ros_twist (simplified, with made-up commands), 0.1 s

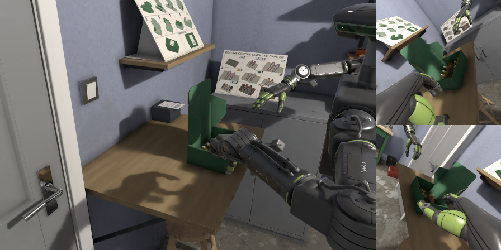R 349 -237 1055, 18 29 -94, 54 77 34, 54, tips 76 63 101, 26 130 109, 6 133 119, -15 75 119, -25 52 96. L 353 240 1052, 20 -28 -94, -54 77 -34, 45, tips 15 -17 124, 24 -76 125, 6 -77 125, -10 -40 66, -21 -39 60. Base. Camera 95 968 1515, 43 -80 -41, -88 -48 1

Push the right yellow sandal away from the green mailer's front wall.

right_twist: {linear: {x: 0.000, y: 0.000, z: 0.000}, angular: {x: 0.00, y: 0.00, z: 0.00}}
right_gripper: {position: 0.027}
right_thumb: {thumb_x: 0.013, thumb_y: 0.000, thumb_z: -0.003}
right_index: {index_x: -0.005, index_y: 0.013, index_z: -0.005}
right_middle: {middle_x: 0.000, middle_y: 0.000, middle_z: 0.000}
right_ring: {ring_x: 0.026, ring_y: 0.016, ring_z: -0.010}
right_little: {little_x: -0.032, little_y: 0.026, little_z: -0.033}
left_twist: {linear: {x: 0.000, y: 0.000, z: 0.000}, angular: {x: 0.00, y: 0.00, z: 0.00}}
left_gripper: {position: 0.044}
left_thumb: {thumb_x: 0.000, thumb_y: 0.000, thumb_z: 0.000}
left_index: {index_x: 0.000, index_y: 0.000, index_z: 0.000}
left_middle: {middle_x: 0.000, middle_y: 0.000, middle_z: 0.000}
left_ring: {ring_x: 0.000, ring_y: 0.000, ring_z: 0.000}
left_little: {little_x: 0.000, little_y: 0.000, little_z: 0.000}
cmd_vel: {linear: {x: 0.000, y: 0.000}, angular: {z: 0.00}}
